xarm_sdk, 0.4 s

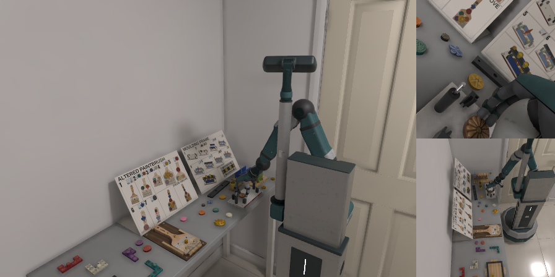R 35 440 44, 0 0 -100, -3 100 0, 32, tips 15 22 124, 22 70 125, 4 69 125. Base. Camera -1174 -308 870, 73 59 -33, 62 -78 -3
arm.set_servo_cartesian([34.6, 439.7, 44.2, 180.0, 0.2, -178.4])
arm.set_gripper_position(283)
arm.move_thumb(15.0, 22.2, 124.3)
arm.move_index(21.6, 69.8, 125.4)
arm.move_middle(3.7, 68.5, 125.3)
base.move(0.0, 0.0, 0.0)

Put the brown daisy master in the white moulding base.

arm.set_servo_cartesian([34.8, 440.2, 40.7, 179.9, 0.1, -178.4])
arm.set_gripper_position(151)
arm.move_thumb(15.9, 36.2, 121.5)
arm.move_index(21.1, 61.4, 123.6)
arm.move_middle(4.7, 62.5, 123.3)
